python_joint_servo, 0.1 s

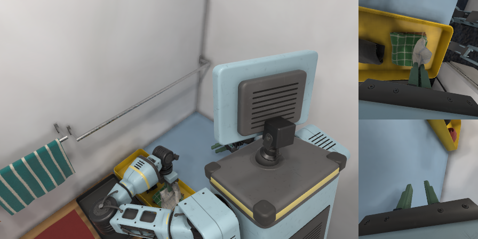R joints 22 23 -10 123 48 -75 64, 444 -157 84, 45 59 -67, 42 53 74, 30. L joints 87 49 -80 122 87 -96 -6, 346 204 125, -24 0 -97, -95 -21 23, 3. Torso joints 457. Base. Camera -122 456 1099, 60 -39 -70, -52 -85 2
right.servo_j([0.376, 0.408, -0.175, 2.144, 0.845, -1.302, 1.114])
right.gripper.move(0.030)
left.servo_j([1.525, 0.861, -1.390, 2.134, 1.510, -1.678, -0.101])
left.gripper.move(0.003)
torso.move(0.457)
base.move(0.000, 0.000, 0.000)

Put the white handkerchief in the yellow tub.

left.servo_j([1.513, 0.852, -1.392, 2.070, 1.508, -1.666, -0.152])
